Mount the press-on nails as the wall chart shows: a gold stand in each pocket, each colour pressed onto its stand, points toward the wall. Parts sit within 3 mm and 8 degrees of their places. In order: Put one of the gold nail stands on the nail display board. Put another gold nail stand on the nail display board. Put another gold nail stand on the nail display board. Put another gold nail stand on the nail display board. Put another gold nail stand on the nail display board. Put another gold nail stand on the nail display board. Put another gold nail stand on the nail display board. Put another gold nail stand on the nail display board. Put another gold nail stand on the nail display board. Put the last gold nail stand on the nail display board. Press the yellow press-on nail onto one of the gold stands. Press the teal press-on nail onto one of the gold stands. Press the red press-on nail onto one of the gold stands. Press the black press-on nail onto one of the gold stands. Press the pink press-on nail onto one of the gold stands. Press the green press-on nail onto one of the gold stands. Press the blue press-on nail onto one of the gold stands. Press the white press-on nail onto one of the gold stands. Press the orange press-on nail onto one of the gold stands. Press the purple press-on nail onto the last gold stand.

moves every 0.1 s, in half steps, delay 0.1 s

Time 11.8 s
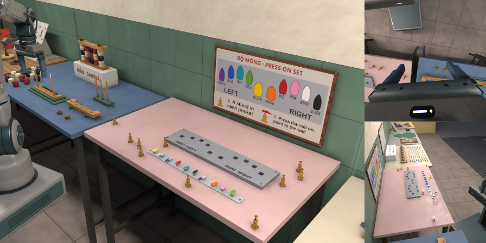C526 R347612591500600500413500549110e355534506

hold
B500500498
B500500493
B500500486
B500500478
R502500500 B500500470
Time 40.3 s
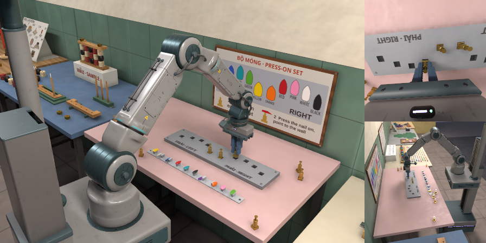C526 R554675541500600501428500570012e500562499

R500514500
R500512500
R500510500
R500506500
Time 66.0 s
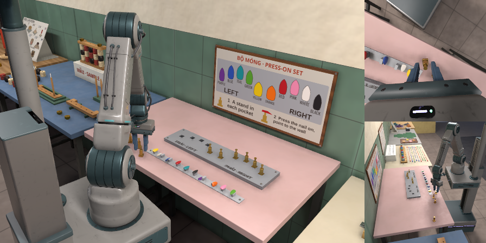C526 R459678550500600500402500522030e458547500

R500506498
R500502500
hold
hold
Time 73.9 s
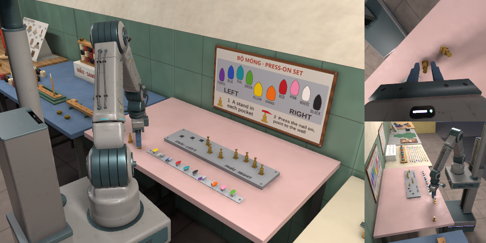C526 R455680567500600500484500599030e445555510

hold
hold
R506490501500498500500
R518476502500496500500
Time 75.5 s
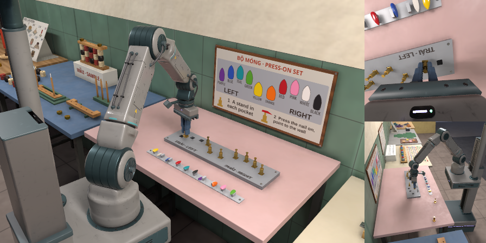C526 R507670574500600500438500579012e475559511

R561512510500484500500
R536516505500490500500
R516516501
R506512501500498498500
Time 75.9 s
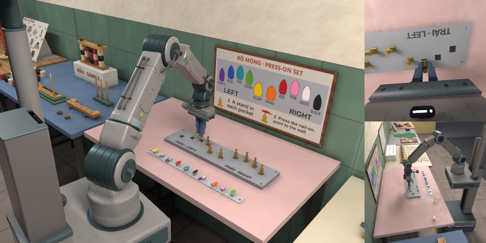C526 R521673576500600500429500570012e484565513

R502506500
hold
hold
hold
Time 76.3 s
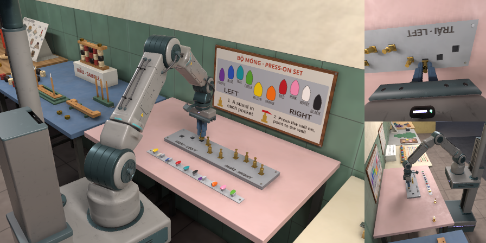C526 R522674576501600500428501569012e485566514

R498506500500502502500
R498512500
R500516500500502500500
R500516500
R500514498
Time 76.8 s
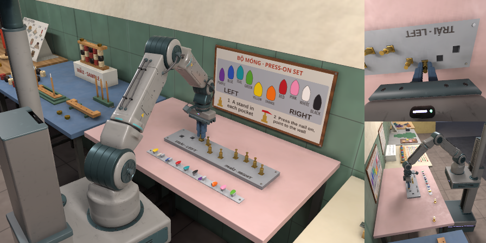C526 R522677576500600500429500570012e485567515

R500510500
R500506500
hold
hold
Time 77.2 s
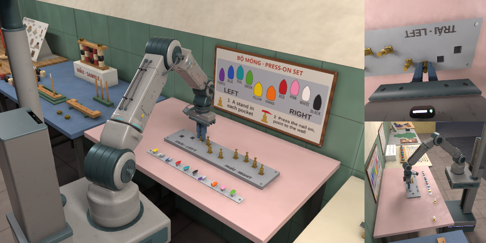C526 R522678576500600500429500570012e486568515

R500506500500500500518
hold
hold
hold
R500488498
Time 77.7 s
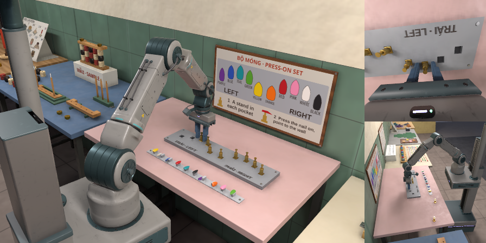C526 R522679576500600500429500570030e486568515

R500466500
R498446500
R492432499500498500500
R470440499500492500500
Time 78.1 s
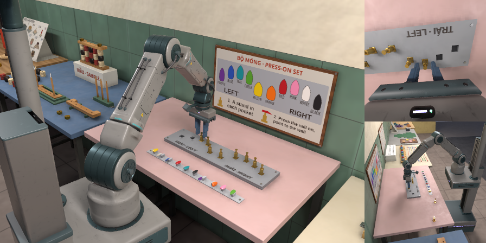C526 R521673576500600500429500570030e484565513

R436460502500486500500
R409482502500480500500
R399492503500476500500
R398498501500476500500e450480495
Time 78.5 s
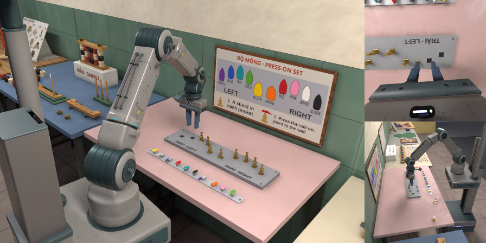C526 R509663576500600500422500563030e478558509

R395502503500476500500
R395502503500476500500
R398502501500476500500
R398502501500476502500
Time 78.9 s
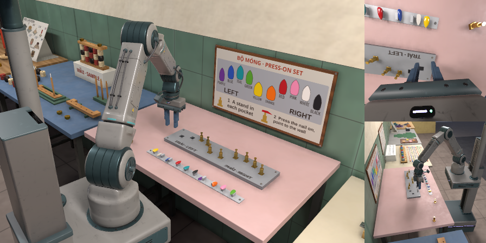C526 R487664577500600500412500548030e467554508

R395504503500474502500
R395504503498474500500
R396506501500476500500
R403510501500478500500
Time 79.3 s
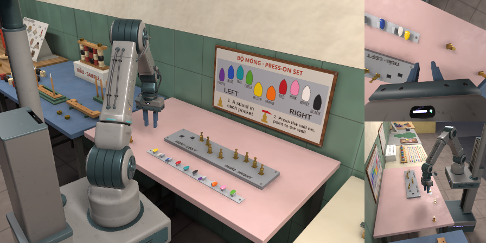C526 R465664577500600500405500531030e459553508

R416514500500480500500
R436518502500484500500
R460520500
R482518500500496502500
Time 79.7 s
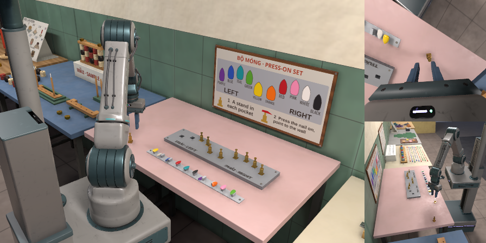C526 R446667578501600500401501516030e452554509

R494514499
R500508500
hold
hold
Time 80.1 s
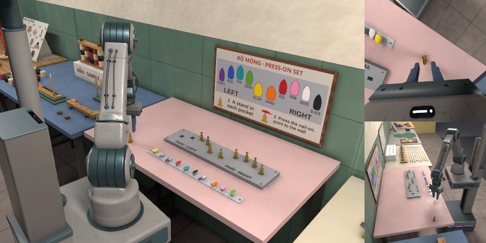C526 R444670578500600500401500515030e452555511

R502516498
R502532496
R502540498
R500536500
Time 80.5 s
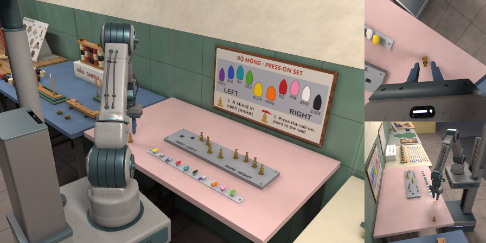C526 R444674578500600500401500515030e452557513

R500526500
R500516500
hold
hold
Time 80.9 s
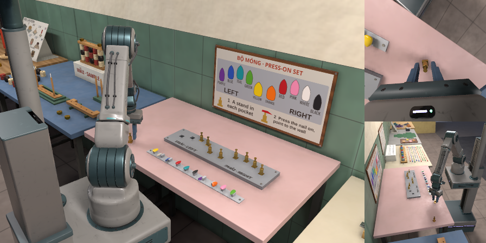C526 R444680578500600500401500515030e452559516

hold
R500498498500500500470
hold
R500500500
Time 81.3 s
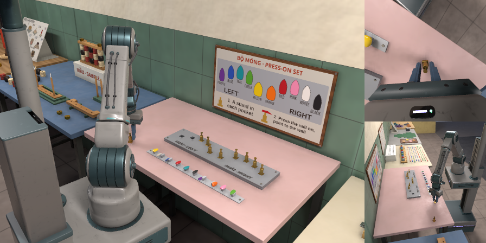C526 R444680577500600500401500515012e452559516

hold
R508492501
R520478502500504500500
R544468504500512500500
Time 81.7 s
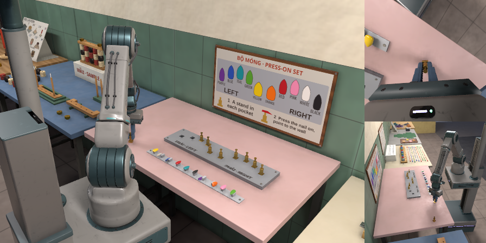C526 R445679578500600500401500515012e452559515

R572470505500520500500
R594478507500524500500
R602486507500526500500
R602490507500528500500
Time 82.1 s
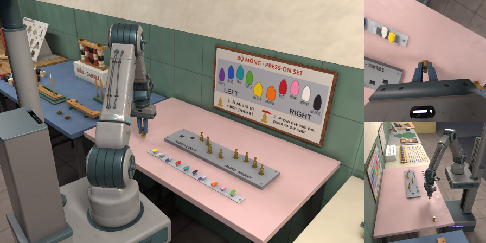C526 R462673579500600500404500529012e458557513

R604492505500528498500
R604492505500528498500
R602490507500526500500
R604492507500526500500
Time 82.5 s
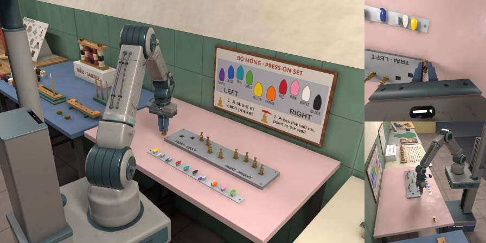C526 R483671580500600500413500549012e466558513

R604496507500528500500
R596500507500526500500
R584504506500522500500
R564510504502516498500
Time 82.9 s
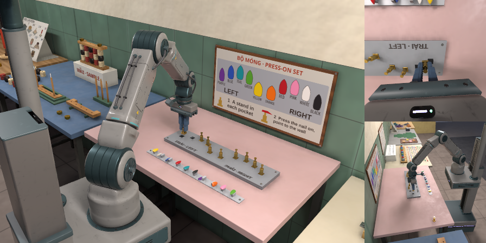C526 R505671581500600500424500564012e475562514

R538516501502510498500
R518516502500506500500
R506512501
R502508500
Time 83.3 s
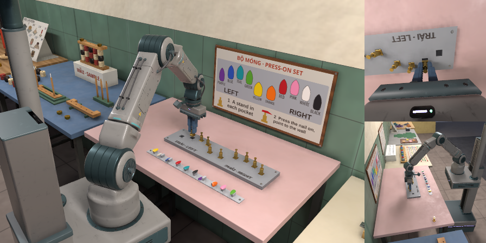C526 R512674582500600500428500570012e480566516

hold
hold
hold
R498504498500498500500
R496510498500496500500
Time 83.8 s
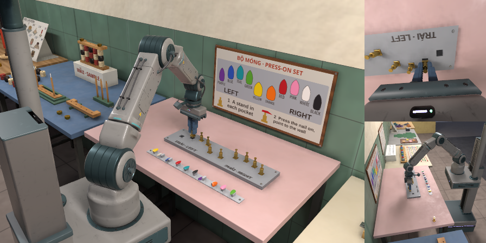C526 R512674582500600500428500570012e480567517

R498516498
R500516500
R500514500
R500510500
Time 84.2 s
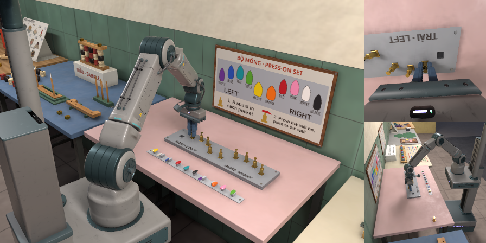C526 R512678582500600500427500569012e481568517

hold
hold
R500508500500500500518
hold
hold
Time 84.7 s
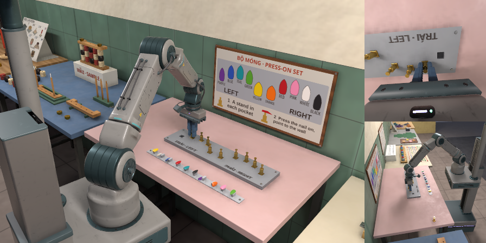C526 R512678582500600500427500569017e481568518

hold
R500486498
R500466500
R498444500
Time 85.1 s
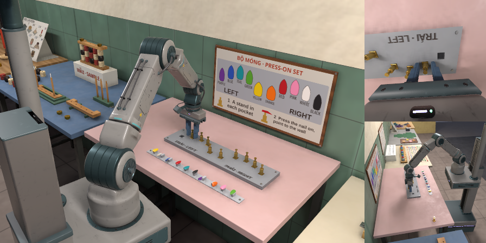C526 R512678582500600500427500569030e481568518

R494426503
R473434512500496500500
R444460523500492500500
R421486535498490500500
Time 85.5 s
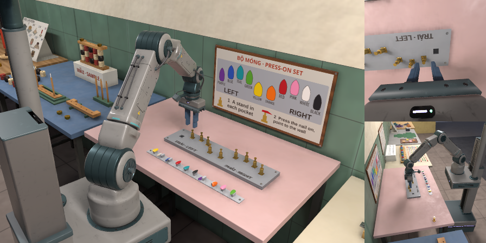C526 R509665583500600501426500568030e478562513

R408498540498488500500
R404502541500488500500
R404502541500488500500
R404502541500486500500
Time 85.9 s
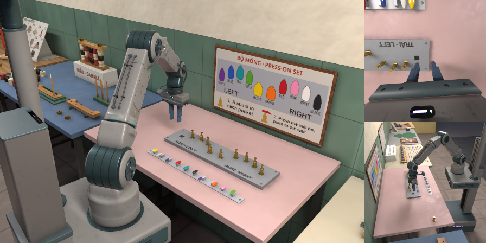C526 R491663591500600500421500561030e469563517

R404504541500486500500
R404502541502488500500
R404502541502488500500
R404502541500488500500
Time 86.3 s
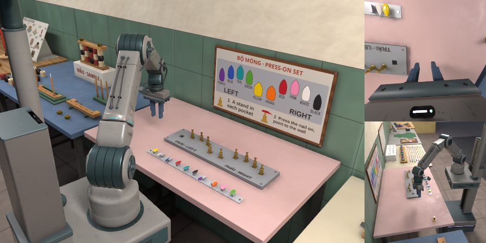C526 R470664600500600500416500554030e460567522

R404504541500488502500
R406504542500486502500
R406502540500486500500
R404504539500488500500
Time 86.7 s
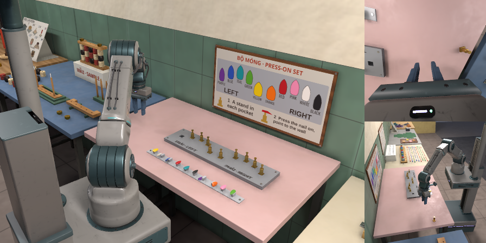C526 R450664609500600500411500545030e452574528

R404506541502488500500
R412510540502488500500
R421514535500490500500
R440518525500492500500
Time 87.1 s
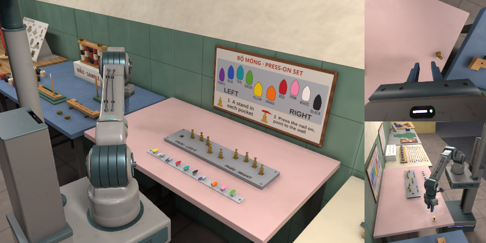C526 R429665618500600500407500537030e442586534

R465520515
R483518507
R496514502
R500508500
